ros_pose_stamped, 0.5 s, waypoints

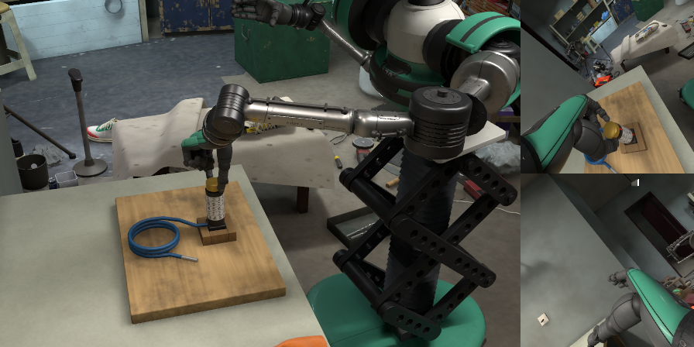R 267 -433 1093, 77 63 0, 59 -72 35, 96, tips 15 -12 123, 21 106 124, 4 106 125, -13 107 122, -28 104 102. L 583 101 955, 0 0 -100, -11 99 0, 20, tips 15 -22 125, 15 -71 125, 7 -44 74, -10 -40 66, -21 -39 59. Base. Camera 920 1068 1583, -35 -78 -52, -91 41 0
right_pose: {position: {x: 0.2668, y: -0.4334, z: 1.0930}, orientation: {x: -0.613, y: -0.355, z: -0.697, w: 0.114}}
right_gripper: {position: 0.0960}
right_thumb: {thumb_x: 0.0149, thumb_y: -0.0120, thumb_z: 0.1231}
right_index: {index_x: 0.0211, index_y: 0.1056, index_z: 0.1242}
right_middle: {middle_x: 0.0039, middle_y: 0.1063, middle_z: 0.1253}
right_ring: {ring_x: -0.0126, ring_y: 0.1067, ring_z: 0.1216}
right_little: {little_x: -0.0281, little_y: 0.1044, little_z: 0.1022}
left_pose: {position: {x: 0.5825, y: 0.1011, z: 0.9550}, orientation: {x: 0.053, y: -0.999, z: 0.002, w: 0.002}}
left_gripper: {position: 0.0204}
left_thumb: {thumb_x: 0.0153, thumb_y: -0.0218, thumb_z: 0.1246}
left_index: {index_x: 0.0152, index_y: -0.0708, index_z: 0.1250}
left_middle: {middle_x: 0.0066, middle_y: -0.0437, middle_z: 0.0744}
left_ring: {ring_x: -0.0098, ring_y: -0.0401, ring_z: 0.0662}
left_little: {little_x: -0.0214, little_y: -0.0391, little_z: 0.0594}
base: {forward: 0.0000, left: 0.0000, turn_left: 0.000}

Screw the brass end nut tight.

right_pose: {position: {x: 0.2666, y: -0.4330, z: 1.0937}, orientation: {x: -0.613, y: -0.355, z: -0.697, w: 0.114}}
left_pose: {position: {x: 0.5821, y: 0.1016, z: 0.9543}, orientation: {x: 0.055, y: -0.998, z: 0.002, w: 0.003}}
left_gripper: {position: 0.0279}
left_thumb: {thumb_x: 0.0159, thumb_y: -0.0166, thumb_z: 0.1238}
left_index: {index_x: 0.0156, index_y: -0.0771, index_z: 0.1246}
left_middle: {middle_x: 0.0065, middle_y: -0.0437, middle_z: 0.0745}
left_ring: {ring_x: -0.0099, ring_y: -0.0400, ring_z: 0.0659}
left_little: {little_x: -0.0211, little_y: -0.0386, little_z: 0.0592}
base: {forward: 0.0002, left: 0.0001, turn_left: 0.000}
